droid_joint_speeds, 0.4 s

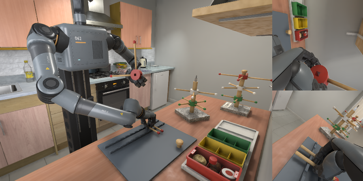R joints 41 22 -71 66 -84 29 120, 462 130 32, 3 19 -98, 16 97 20, 2, tips 16 39 123, 24 57 125, 6 58 124, -13 41 61. L joints -17 63 -28 129 -113 -16 -68, 415 83 339, 40 -79 46, -81 -7 58, 46, tips 17 -15 123, 26 -77 125, 6 -77 125, -14 -43 56. Torso joints 832. Base. Camera 872 -457 474, -62 72 -30, 76 65 0

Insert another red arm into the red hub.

[0.04, 0.07, 0.00, 0.12, -0.01, 0.03, 0.08, 1.00, 0.000, 0.000, 0.000, 0.000, 0.000, 0.000, 0.000, 0.000, 0.000, 0.000, 0.003, -0.006, 0.00, 0.00, 0.00, 0.00, 0.00, 0.00, 0.00, 0.68, 0.000, 0.000, 0.000, 0.000, 0.000, 0.000, 0.000, 0.000, 0.000, 0.000, 0.000, 0.000, 0.000, 0.000, 0.000, 0.000]
